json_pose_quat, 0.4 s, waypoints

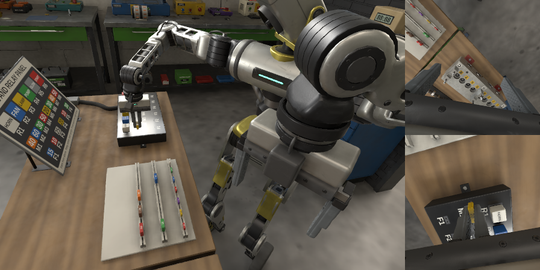R 277 -427 80, 1 0 -100, 83 -55 0, 8. L 464 192 368, 0 0 -100, 0 100 0, 110. Base. Camera 695 229 634, -62 -48 -62, -65 75 8
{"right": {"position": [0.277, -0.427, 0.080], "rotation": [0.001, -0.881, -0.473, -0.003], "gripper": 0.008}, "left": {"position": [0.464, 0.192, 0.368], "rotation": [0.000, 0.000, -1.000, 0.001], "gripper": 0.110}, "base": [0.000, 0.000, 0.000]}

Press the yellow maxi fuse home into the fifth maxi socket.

{"right": {"position": [0.189, -0.540, 0.078], "rotation": [-0.001, -0.881, -0.473, 0.000], "gripper": 0.000}, "left": {"rotation": [0.000, 0.000, -1.000, 0.000]}}
